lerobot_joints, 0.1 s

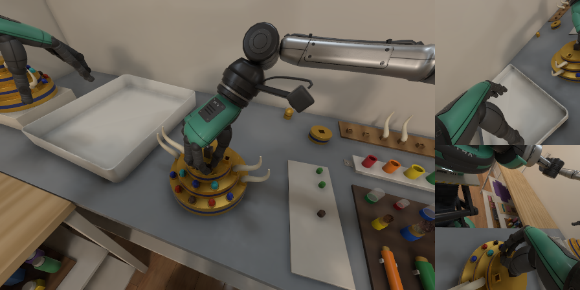R joints 118 38 -98 104 131 -66 -60, 424 -3 122, 0 0 -100, -47 88 0, 5, tips 16 36 124, 24 57 126, 7 55 125, -10 43 56, -22 42 51. L joints 124 71 -90 96 106 -72 -12, 563 303 223, 0 0 -100, -79 61 0, 96, tips 15 12 123, 21 -106 124, 4 -106 125, -13 -107 122, -28 -104 102. Torso joints 148. Base. Head -3 31. Camera 200 -5 406, 70 -4 -71, -5 -100 1
{"right_j1.pos": 117.6, "right_j2.pos": 37.5, "right_j3.pos": -98.0, "right_j4.pos": 104.4, "right_j5.pos": 131.4, "right_j6.pos": -66.1, "right_j7.pos": -59.8, "right_grip.pos": 5, "right_thumb_x.pos": 15.5, "right_thumb_y.pos": 36.3, "right_thumb_z.pos": 124.3, "right_index_x.pos": 24.0, "right_index_y.pos": 56.8, "right_index_z.pos": 125.7, "right_middle_x.pos": 6.7, "right_middle_y.pos": 55.4, "right_middle_z.pos": 125.4, "right_ring_x.pos": -10.2, "right_ring_y.pos": 42.9, "right_ring_z.pos": 55.9, "right_little_x.pos": -22.0, "right_little_y.pos": 41.6, "right_little_z.pos": 50.9, "left_j1.pos": 123.8, "left_j2.pos": 71.4, "left_j3.pos": -89.5, "left_j4.pos": 96.0, "left_j5.pos": 105.8, "left_j6.pos": -71.5, "left_j7.pos": -11.7, "left_grip.pos": 100, "left_thumb_x.pos": 15.1, "left_thumb_y.pos": 12.0, "left_thumb_z.pos": 123.1, "left_index_x.pos": 21.1, "left_index_y.pos": -105.7, "left_index_z.pos": 124.2, "left_middle_x.pos": 4.0, "left_middle_y.pos": -106.2, "left_middle_z.pos": 125.3, "left_ring_x.pos": -12.5, "left_ring_y.pos": -106.9, "left_ring_z.pos": 121.5, "left_little_x.pos": -28.1, "left_little_y.pos": -104.4, "left_little_z.pos": 102.2, "t1.pos": 148.1, "forward.pos": 0.0, "left.pos": 0.0, "turn_left.pos": 0.0, "pan.pos": -3.0, "tilt.pos": 31.0}

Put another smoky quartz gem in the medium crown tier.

{"right_j1.pos": 117.1, "right_j2.pos": 37.5, "right_j3.pos": -98.1, "right_j4.pos": 104.3, "right_j5.pos": 131.0, "right_j6.pos": -65.9, "right_j7.pos": -60.0, "right_grip.pos": 0, "right_thumb_x.pos": 15.5, "right_thumb_y.pos": 40.3, "right_thumb_z.pos": 123.3, "right_index_x.pos": 23.5, "right_index_y.pos": 54.3, "right_index_z.pos": 125.2, "right_middle_x.pos": 6.2, "right_middle_y.pos": 53.4, "right_middle_z.pos": 124.9, "right_ring_x.pos": -10.3, "right_ring_y.pos": 43.1, "right_ring_z.pos": 55.7, "right_little_x.pos": -21.5, "right_little_y.pos": 41.4, "right_little_z.pos": 51.1, "left_j1.pos": 123.8, "left_j2.pos": 71.3, "left_j3.pos": -89.6, "left_j4.pos": 95.9, "left_j5.pos": 105.8, "left_j6.pos": -71.5, "left_j7.pos": -11.7, "left_grip.pos": 100, "left_thumb_x.pos": 15.1, "left_thumb_y.pos": 12.0, "left_thumb_z.pos": 123.1, "left_index_x.pos": 21.1, "left_index_y.pos": -105.7, "left_index_z.pos": 124.2, "left_middle_x.pos": 4.0, "left_middle_y.pos": -106.2, "left_middle_z.pos": 125.3, "left_ring_x.pos": -12.5, "left_ring_y.pos": -106.9, "left_ring_z.pos": 121.5, "left_little_x.pos": -28.1, "left_little_y.pos": -104.4, "left_little_z.pos": 102.2, "t1.pos": 148.0, "forward.pos": -0.1, "left.pos": 0.0, "turn_left.pos": 0.0, "pan.pos": -3.0, "tilt.pos": 30.9}
